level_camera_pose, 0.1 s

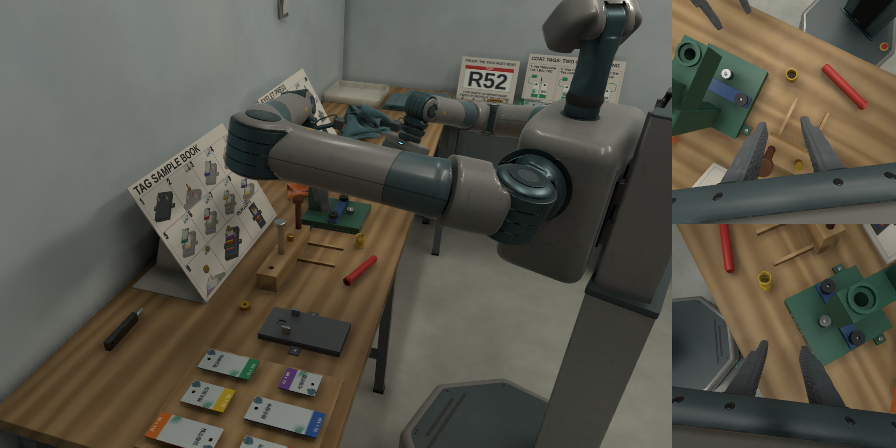R 160 663 1282, -30 93 -22, -61 -1 79, 48. L -19 614 1150, 23 97 9, 32 1 -95, 50. Base. Camera 751, 1 51 86, 100 -3 0
R540666571470593478439499579048 L495653538523597509532501405050 B500500500

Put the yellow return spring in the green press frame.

R535665551473593477434500575048 L485644521510599503527500404050
